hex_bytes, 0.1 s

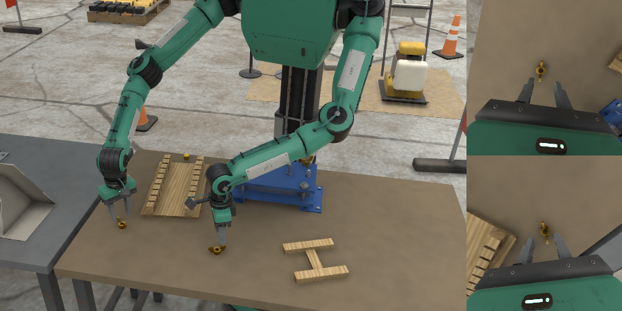R -355 981 1199, 0 100 -1, -76 0 -65, 42. L -26 964 1087, 0 100 2, -17 -2 99, 42. Base. Camera 1879, 1 53 85, 100 -1 0

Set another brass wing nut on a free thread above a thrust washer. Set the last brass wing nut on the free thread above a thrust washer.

8008008008008008009E18167F18268008008009F1800800800
